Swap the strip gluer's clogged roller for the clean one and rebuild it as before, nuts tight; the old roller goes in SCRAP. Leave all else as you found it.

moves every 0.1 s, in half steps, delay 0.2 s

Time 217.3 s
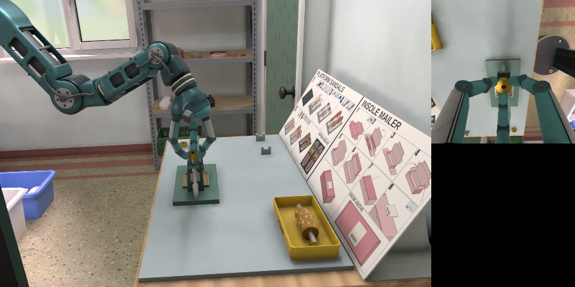C521 R481585467499600500414499550023t500480652i518510652m483510652e406550489

R500508500
R500512500
R500510500
R500506500
R500502502500506500500
R500500502500536500500
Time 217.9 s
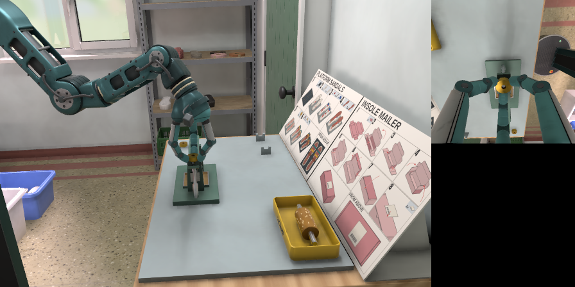C521 R481587467499600500414499550023t500480652i518510652m483510652e405550489

R500500502500568500500
R500500500500586500500
R500500500498590500500
R500500502498590502500
R500500502500590502500
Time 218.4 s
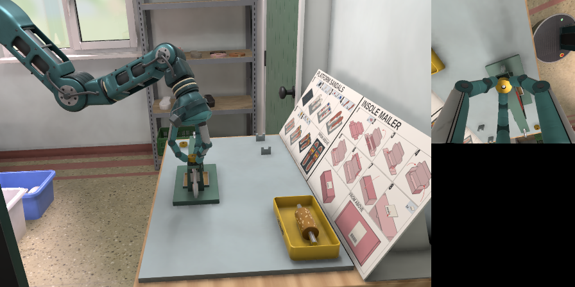C521 R481587467500600501440499580023t500480652i518510652m483510652e408548491

R500500500500590500500
R500500500500584500500
R500500502498554502500
hold
R500500502500502500500
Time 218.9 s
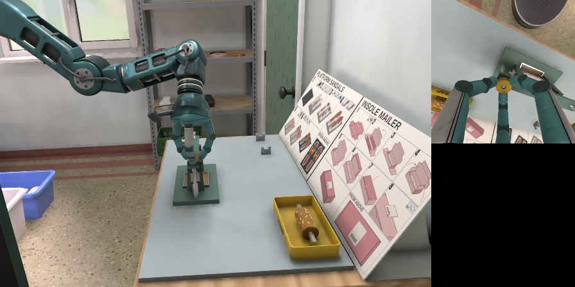C521 R481587467500600500516500599023t500480652i518510652m483510652e419538492

hold
hold
Rt500506498i493495497m508495496
Rt500502499i497498499m503498499
Rt500499500i501500500m499500500
R500500502500498500500t500499500i501501500m499501500
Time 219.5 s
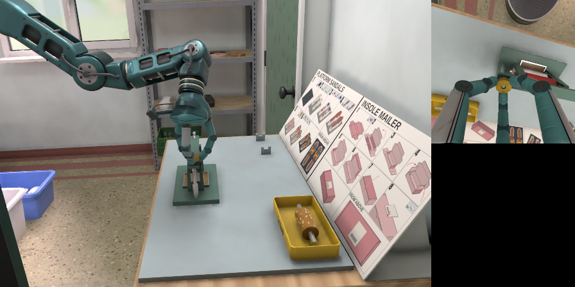C521 R481587467500600500524500597024t500479652i519511652m483510652e420536492

R498500502500486500500t500498500i502501500m498501500
R498500502500472500500t500498500i502501500m498501500
R498500504500466500500t500494500i505503500m494503500
R498500504500464500500t500489500i510505500m488507499
R498500504500464500500t500485500i514508500m486508500
R500500504500464500500t500482500i516509500m484509500
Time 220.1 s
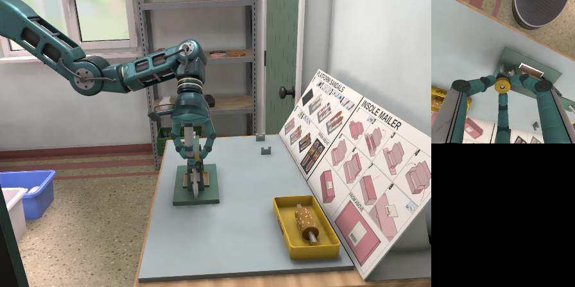C521 R481587468500600500505500600034t500474652i522513652m479512653e418539492

R500500504500464500500t500482500i517510500m484509500
R497502506500464500500t500484500i514508500m486508500
R495500505500464500500
R493500507500464500500
R493500507500466500500
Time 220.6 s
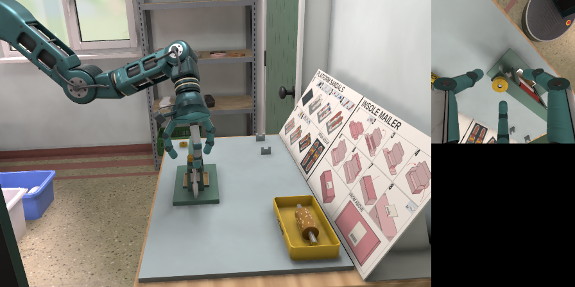C521 R480587469499600500472500596084t500449653i544525653m457525652e413544493

R491502509502466500500
R491500509502464498500
R487500507500464500500
R487500505500464500500
R485500506500468500500
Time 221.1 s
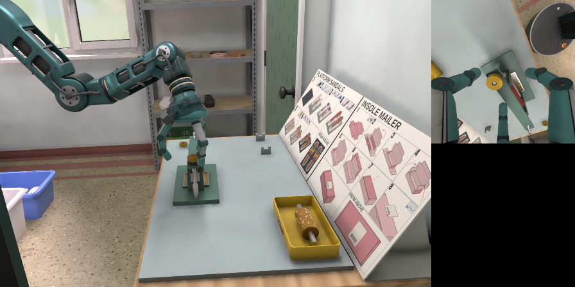C521 R478587471500600500443500582090t500446653i546527652m454527652e407550493

R485500508500480500500
R485500510500492500500
R479500504
R472500495
R466502498t500503500
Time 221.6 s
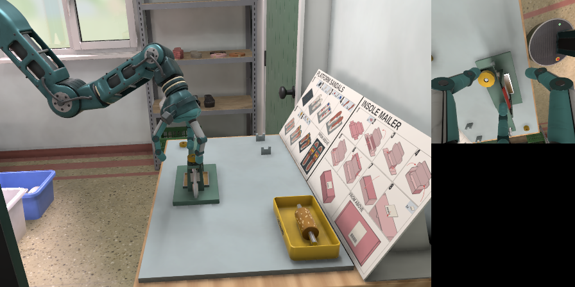C521 R474587473500600500428500569091t500445653i546527652m454527652e401553493

R465502508t500504500
R471500521t500505500
R480500532t500506500
R495500540t500507500
R509500541
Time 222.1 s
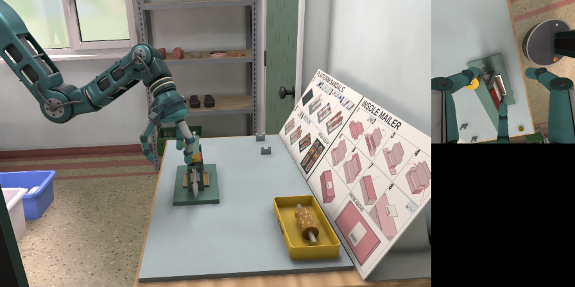C521 R467587474500600500428500570092t500443653i546527652m454527652e396557494

R526500533
R534500518t500499500
R536500500t500497500
R532500486
R525500475t500494500
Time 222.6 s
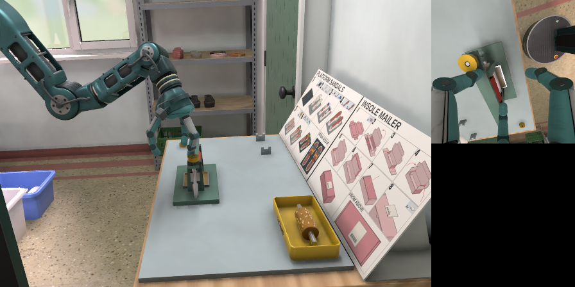C521 R471587482499600500428500570088t500450652i546527652m454527652e397556497

R516500466
R503500460t500492500
R489500458t500493500
R474500467t500496500
R466500482t500499500
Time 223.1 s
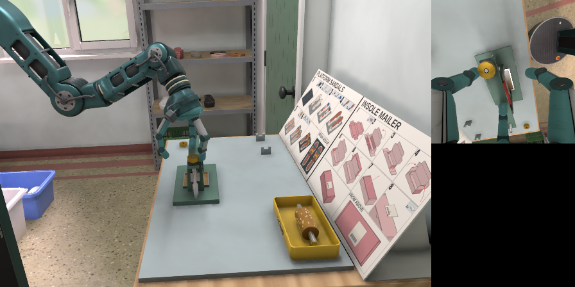C521 R476587476499600500428500569092t500444652i546527652m454527652e402553494

R466498498t500502500
R471500511t500504500
R477502521t500504500
R482502530t500506500
R493502537
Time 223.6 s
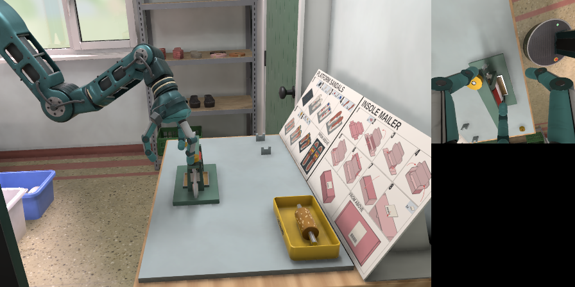C521 R468587473500600500428500570093t500442652i546527652m454527652e397556493

R507500541502498500500t500506500
R527500540t500506500
R539502529
R529502512t500500501
Rt500498500
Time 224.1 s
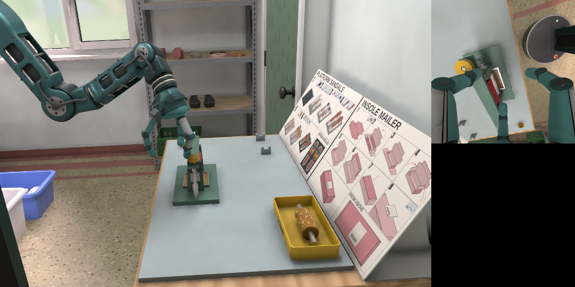C521 R469587481500600500429500570088t500449652i546527652m454527652e396557496

Rt500497500
hold
R498500498t500496500
R511500491
R524500485t500496500
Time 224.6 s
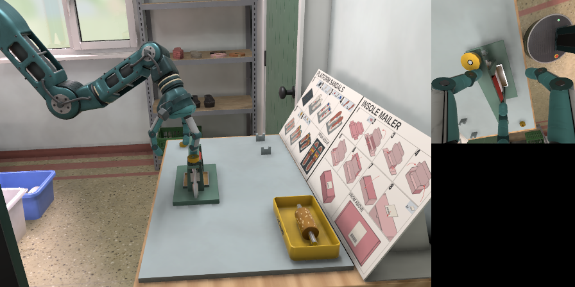C521 R471587482500600501428499569089t500449652i546527652m454527652e398556497

R525500473
R518500464t500493500
R503502460t500493500
R489500460t500494500
R475500471
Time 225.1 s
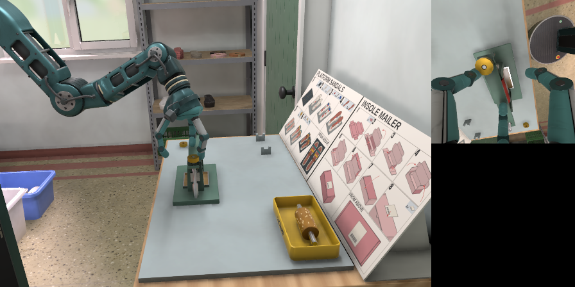C521 R476587477500600500428499569091t500446652i546527652m454527652e402553495

R470498482t500501500
R468500498t500503500
R469500510t500504500
R475502521t500504500
R482502530t500505500
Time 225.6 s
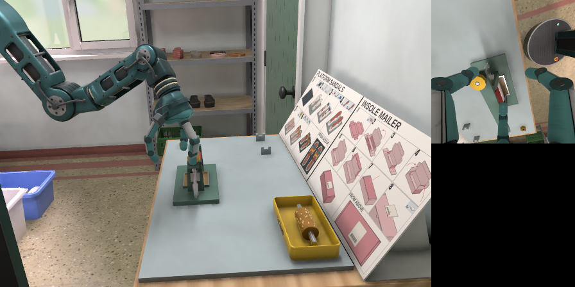C521 R470587472500600500428500570093t500442652i546527652m454527652e398556493

R493500537t500506500
R507500541t500506500
R527500540t500506500
R541500527
R543500507
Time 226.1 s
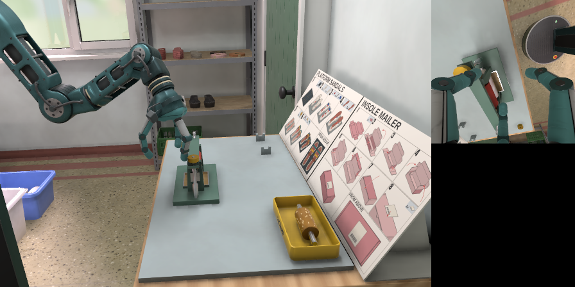C521 R466587479500600500429500571089t500448652i546527652m454527652e395558496

R536502486t500498500
R523500473t500496500
R512498467t500495500
R500498464t500494501
R487500460t500494501
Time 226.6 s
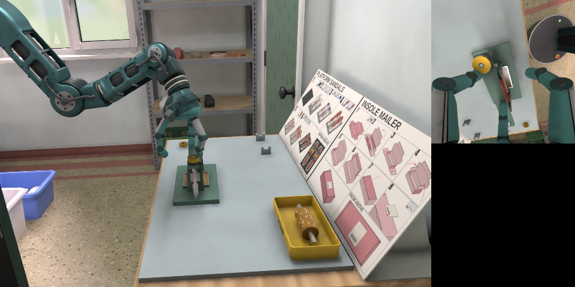C521 R476588479499600501428499569087t500451652i546527652m454527652e401554496

R474500469t500497500
R466500480
R464500498t500501500
R469500510t500502500
R475500523t500503500
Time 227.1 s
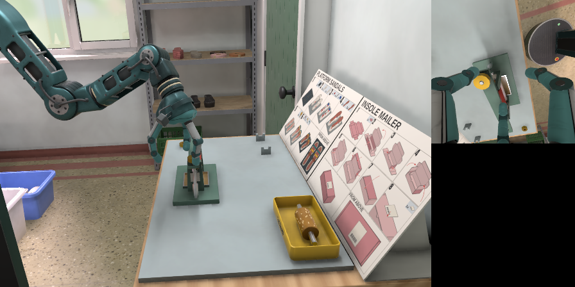C521 R471587472500600500428499570093t500443652i546527652m454527652e399555493

R483502528
R491502523t500505500
Rt500505500
Rt500504500
Rt500503500
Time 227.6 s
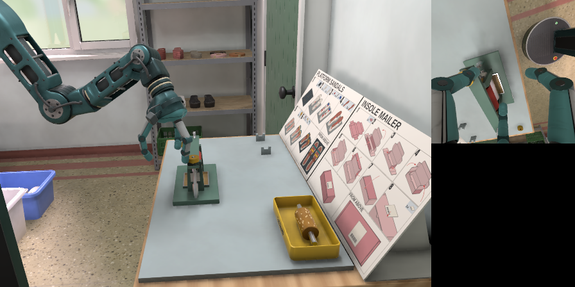C521 R466588476500600500429500570091t500445653i546527652m454527652e394558495

hold
R503500506t500501500
R508500521
R516500530t500499500
R529500528t500498500
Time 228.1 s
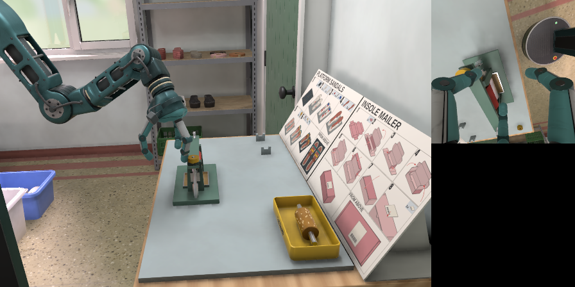C521 R466588477499600500429499570089t500448653i546527652m454527652e394558495

R537500514t500497500
R536500498t500496500
R532500482t500495500
R524500469t500493500
R513500463
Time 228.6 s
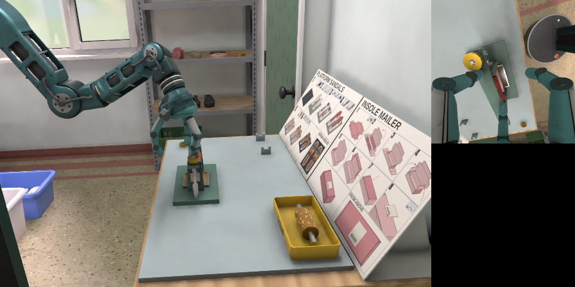C521 R473588481499600500428499570087t500451652i546527652m454527652e399555497

R499500460t500493500
R485500462t500495500
R471500472t500498500
R467500486t500501500
R468500502t500503500
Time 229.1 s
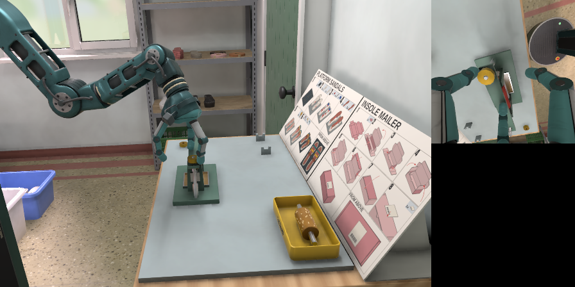C521 R474588473499600500428499569093t500442652i546527652m454527652e401554493

R472500513t500504500
R477500523t500505500
R484500532t500506500
R497500540t500507500
R513500542t500506500
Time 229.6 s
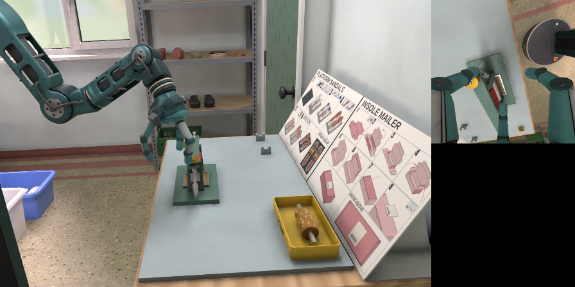C521 R467588474500600500429500570093t500442652i546527652m454527652e395557494

R532500536t500504500
R542502519
R538502499t500498500
R530500482
R520500470t500496500
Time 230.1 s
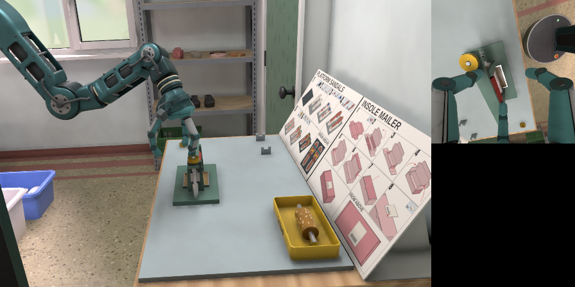C521 R472588482499600500428500570088t500450652i546527652m454527652e398556497

R511498463t500494501
R501500458t500493501
R493500457
R493500471t500498500
R499498490t500501500
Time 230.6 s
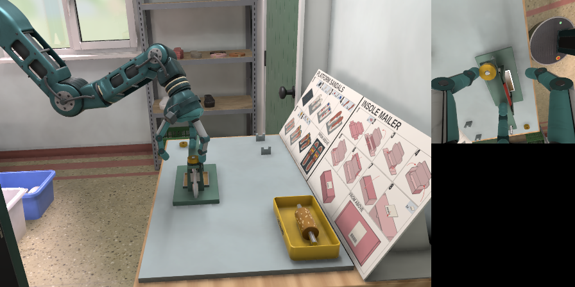C521 R476588475499600500428499569092t500444653i546527652m454527652e402553494

Rt500502499
hold
hold
hold
R483500490
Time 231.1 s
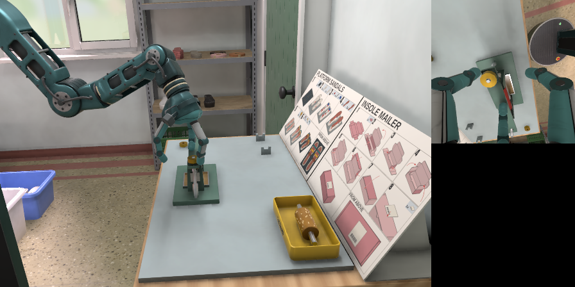C521 R476588472500600500428499570091t500446652i546527652m454527652e402553493

R465500486
R456500495
R456500511
R468500528
R483500540
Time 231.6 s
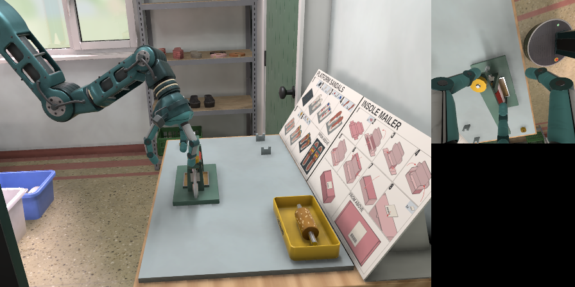C521 R469588471500600500428500570091t500446652i546527652m454527652e398556492

R501500542
R516500538
R531500530t500500501
R538500519
R538500503t500498501
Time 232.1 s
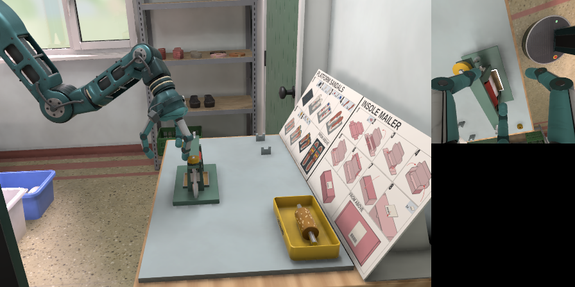C521 R467588480500600500429500570089t500448652i546527652m454527652e394558496

R534500488t500496500
R525500473
R516500466t500496500
R505500460t500495500
R497500459
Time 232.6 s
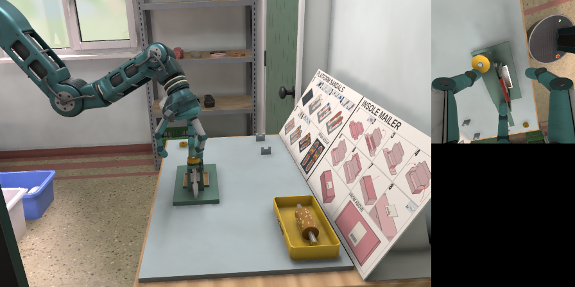C521 R475588479499600501428499569089t500448653i546527652m454527652e401554496

R493500471t500498500
R497500488t500501500
R500500498t500502500
hold
Rt500502500
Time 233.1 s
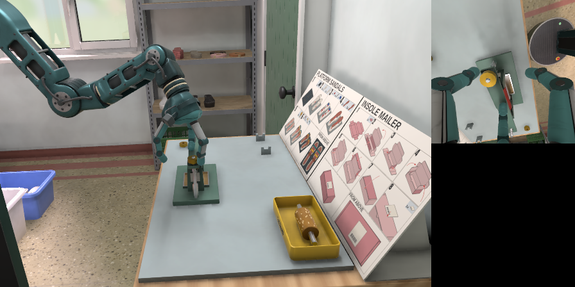C521 R475588472500600501428499570092t500444653i546527652m454527652e402553493

hold
R500500498t500502500i498499500m502499500
R505500495500492500500t500508500i493496500m507496500
R509500489500484500500t500512500i490494500m510494500
R512500487500482500500t500512500i490494500m510494500
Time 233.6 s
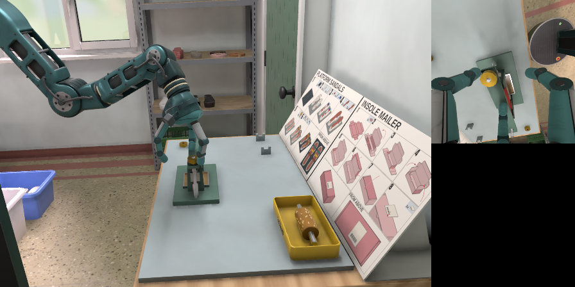C521 R476588472500600500428499569089t500447653i546526652m454526652e402553493

R514500488500482500500t500512500i490494500m510494500
R514498488500480500500t500512500i490494500m510494500
R514498488500480498500t500513500i489494500m510494500
R512500487500480498500t500505499i495497499m505497499
R511500489500482500500t500518493i478487490m522487490
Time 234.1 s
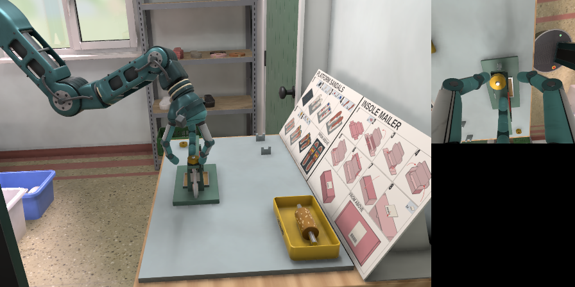C521 R479588469499600500417499556054t500465653i531518653m469518652e403552490

R507500493t500503500i497498500m503498500
R502500496500496500500t500509497i489494496m511494496
Rt500516493i479488489m519489490
Rt500496502i504502503m495503503
Rt500493503i507504504
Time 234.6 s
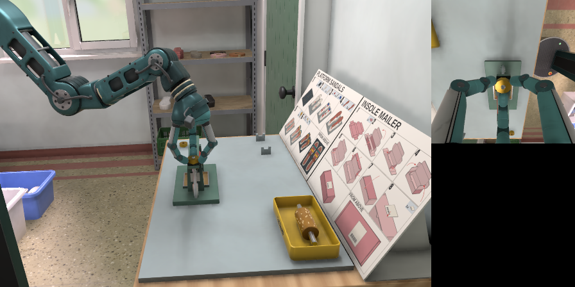C521 R481588467499600500412499547026t500478650i519511650m482510649e404551488

Rt500491504i508505504m491505504
Rt500495502i505503502m495503502
Rt500499500i501500500m499501500
R500500502t500507499i494496499m505497499
R500500502
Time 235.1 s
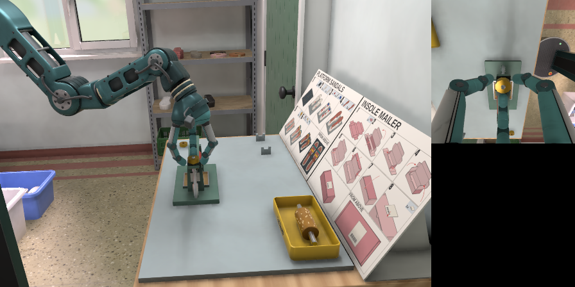C521 R481588467500600500412500547041t500471653i525514653m475514653e404551488

Rm505497500
Rt500505500i495497500m504498500
Rt500500501i499500500m504498500
Rm504498500
R500502502500524500500t500499499m504498500
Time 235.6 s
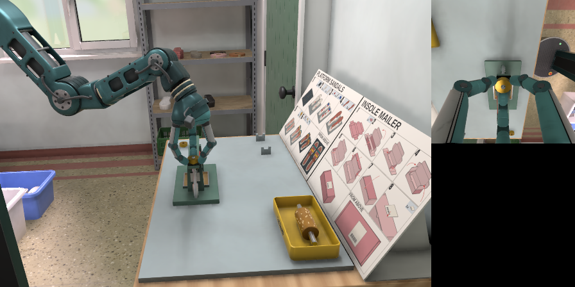C521 R481588467500600500412500547027t500478653i520511653m481511652e404551489

R500502502500566500500t500505498i494497498m503498499
R500500500498598500500t500510496i489494495m508495495
R502500498498610500500t500512496i487492494m510494494
R502500500498610500500t500512495i487493494m512493493
R500498500500610500500t500513495i486492493m513492493
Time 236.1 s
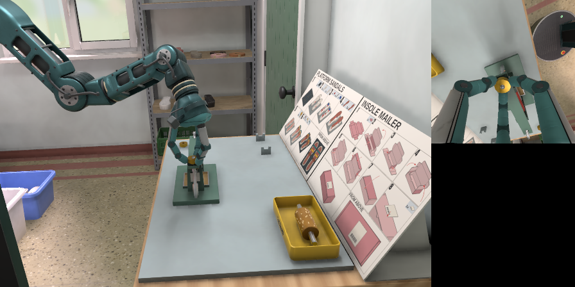C521 R481588468500600500445500584024t500478653i517510652m484509652e407549491

R500498500500588500500t500514494
R500498500498546500500m513492493
Rt500512495i488493494m511493494
R498498500t500510496i490494495m509494495
Rm509494495
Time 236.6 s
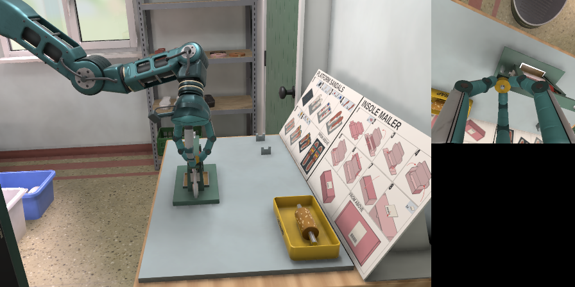C521 R481588467500600499512501599023t500479653i517510652m484509652e418539492

Rt500516492i483490490m516490490
R498498500502500500500t500526486i472484480m527483480
R498498500502514500500t500529483i468481476m531481476
R498498500500534500500t500526486i471483480m528483480
R498498500500550500500m527483481
R498496500500556500500t500529483i468482476m530481476
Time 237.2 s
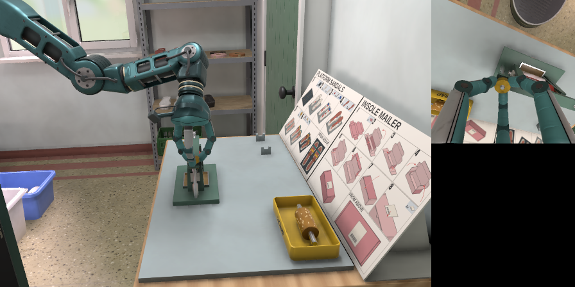C521 R481588468500600500515500599021t500479652i516509651m485509651e419538492

R498496500500544500500i469482477m530482477
R498496500500522500500i469482476m530481476
Rt500532480i465480472m533479472
Rt500532481i466480473m533480473
Rt500532480i466480472m533479472
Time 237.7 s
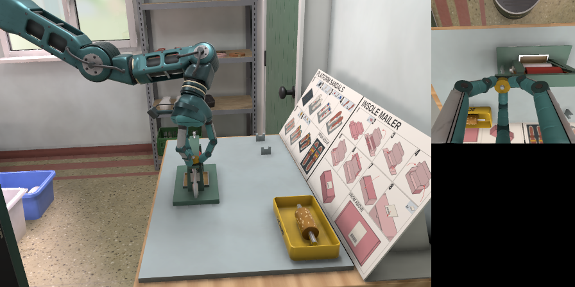C521 R481588467499600500550501586021t500479652i516509651m485509651e425530491

Rt500517492i481489489m519488489
Rt500499500i499500500m501500500
Ri501500500m499500500
R498498500t500499500i501501500m499501500
Rt500499499i501501499m499501499
Rt500498499i502501499m499501499
R500500500500476500500t500495500i505503500m495503500
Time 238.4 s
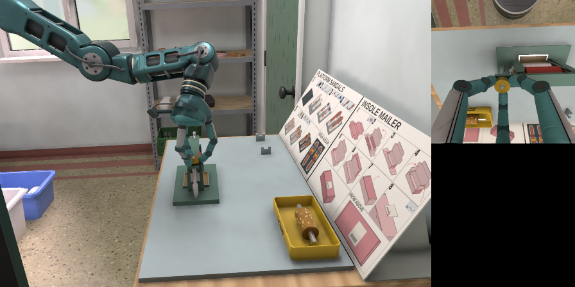C521 R481588467500600500550500586026t500477653i518510652m482510652e425530491

R500500500500434500500t500496500m494503500
R500500502500402500500
R498500502500390500500m498501500
R498500500500388500500m500500501
R498500498500388500500m500500501
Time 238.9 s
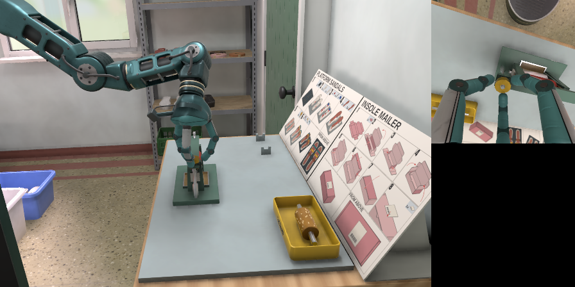C521 R481588467500600500513500599037t500472652i523513652m477513652e419538492

R498500498500388500500
R498500498500388500500
R500500498500414500500
R500500500500456498500
R500500500
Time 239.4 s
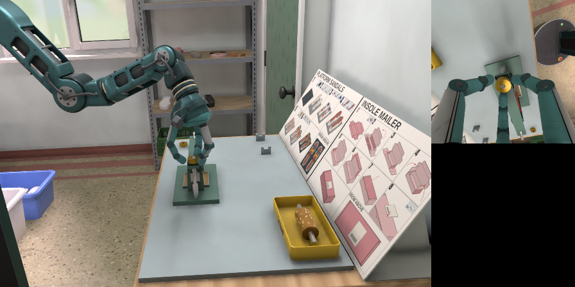C521 R481588468499600500423499563038t500472652i523513652m476514653e406550490

hold
hold
R498500500500500502500t500504501i497498501m505497500
hold
R498500500t500504500i496498500
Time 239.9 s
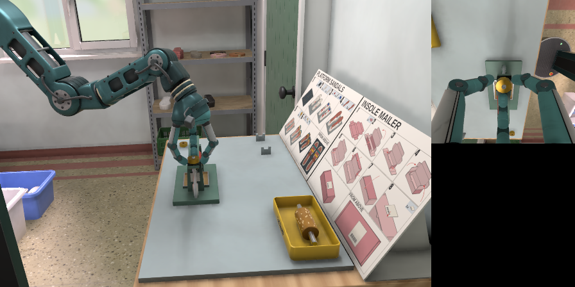C521 R481588467500600500412500547038t500472652i523513652m476514653e404551489

Rt500506500i495497500m505497500
Rt500506500i495497500m505497500
R500500500500508500500t500505500i495497500m505497500
R500500500500544500500t500503498i496498498m504498498
R500502500500584500500t500507496i490494494m510494494
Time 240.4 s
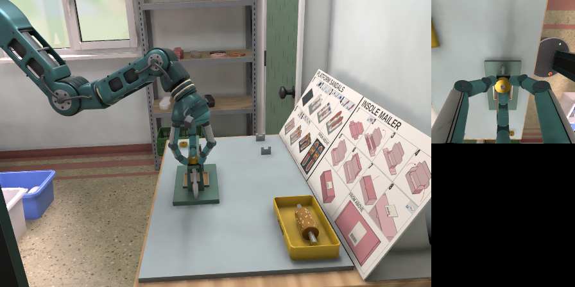C521 R481588467500600500412500547026t500479653i519511653m482510653e404551489

R500502500500606500500t500512494i485492492m516491491
R500500500498612500500t500513494i486492492
R500498498498612502500
R498498500498604502500
R496498500498568500500i485491492m513492492
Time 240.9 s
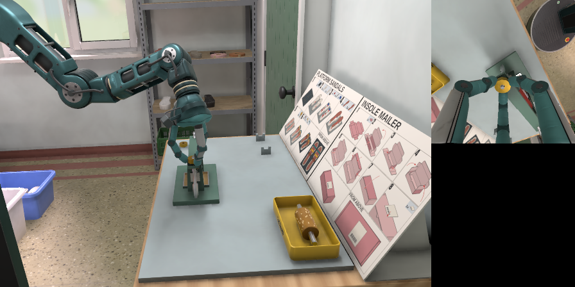C521 R481588467500600500463500593023t500479652i517510652m484509652e411546492

hold
R502498500500506500500
hold
hold
Rt500515493i483490490m520488488
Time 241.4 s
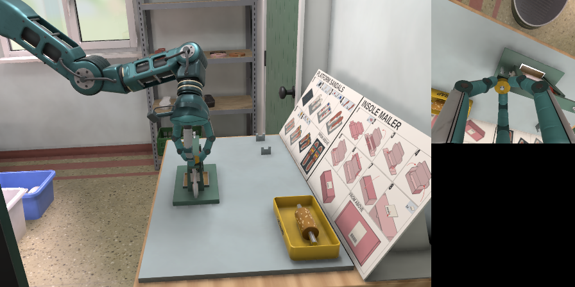C521 R481588467499600499511501599023t500480652i517510652m482510652e418539492

R502498500500506498500t500525486i471483479m532481477
R502498500500526498500t500533479i462478468m540477465
R500498498500546500500
R500498498500554500500t500534478
R498498496500554500500t500534478i464479469
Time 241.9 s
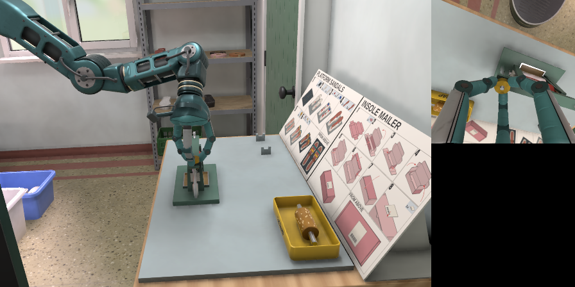C521 R481588468500600499518501598021t500480652i516509651m484509652e419538492

R497498496500536500500m536478467
Ri464479469m535479468
hold
R492498497502506500500i464478469m535478469
Rm535478468
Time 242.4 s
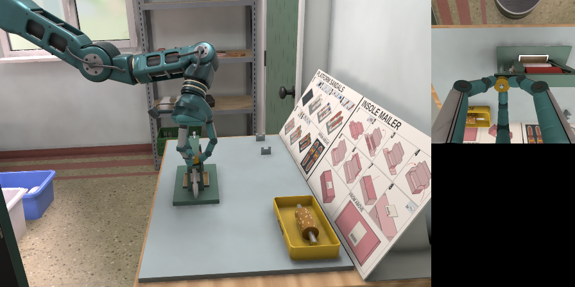C521 R482588468499600499548501588021t500478652i516509651m486508651e425530491

Ri464478469m535478468
Rt500528484i471482478m528482478
Rt500510496i489493495m511493495
Rt500499500i500500501m500500501
R494500497t500499500i501500500m499500500
Rt500498500i501500499m499500499
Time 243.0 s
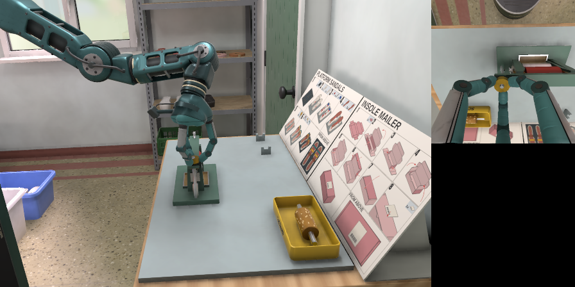C521 R482588468500600500549501587023t500478652i516509652m485509652e424530491

Rt500498500i501501499m500500499
R498498498500500500500t500494500i505503500m496503499
R498480500500490500500t500491500i511506500m489506499
R499464506500478500500t500493500m488507499
R503460525500470500500i506504500m492504500
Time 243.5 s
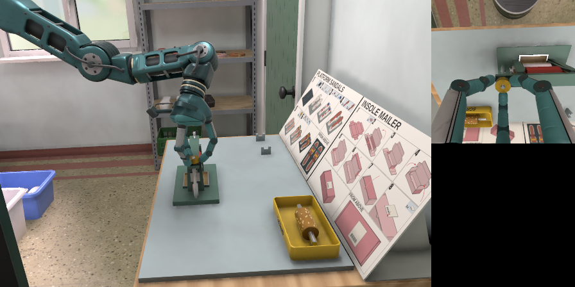C521 R481587467500600500550500587032t500473653i520512652m480511652e425530491

R509466545500466502500m498501501
R512476568500462502500
R514482580500462500500
R513490590500462500500
R508494598500464500500
